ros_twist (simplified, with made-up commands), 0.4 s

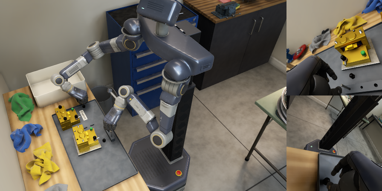R 420 -293 50, 0 0 -100, -87 49 0, 7, tips 15 31 124, 15 62 126, 7 44 74, -10 40 66, -21 39 59. L 362 33 114, 5 2 -100, -94 -34 -5, 8, tips 15 -30 124, 15 -63 126, 6 -43 74, -10 -40 66, -21 -39 59. Base. Camera 638 915 1272, -34 -62 -71, -88 48 0

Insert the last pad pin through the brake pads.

right_twist: {linear: {x: 0.001, y: 0.004, z: 0.001}, angular: {x: 0.01, y: -0.01, z: 0.01}}
right_gripper: {position: 0.008}
right_thumb: {thumb_x: 0.000, thumb_y: 0.000, thumb_z: 0.000}
right_index: {index_x: 0.000, index_y: 0.000, index_z: 0.000}
right_middle: {middle_x: 0.000, middle_y: 0.000, middle_z: 0.000}
right_ring: {ring_x: 0.000, ring_y: 0.000, ring_z: 0.000}
right_little: {little_x: 0.000, little_y: 0.000, little_z: 0.000}
left_twist: {linear: {x: -0.001, y: 0.003, z: 0.002}, angular: {x: 0.00, y: 0.00, z: 0.00}}
left_gripper: {position: 0.008}
left_thumb: {thumb_x: 0.000, thumb_y: 0.000, thumb_z: 0.000}
left_index: {index_x: 0.000, index_y: 0.000, index_z: 0.000}
left_middle: {middle_x: 0.000, middle_y: 0.000, middle_z: 0.000}
left_ring: {ring_x: 0.000, ring_y: 0.000, ring_z: 0.000}
left_little: {little_x: 0.000, little_y: 0.000, little_z: 0.000}
cmd_vel: {linear: {x: 0.000, y: 0.000}, angular: {z: 0.000}}
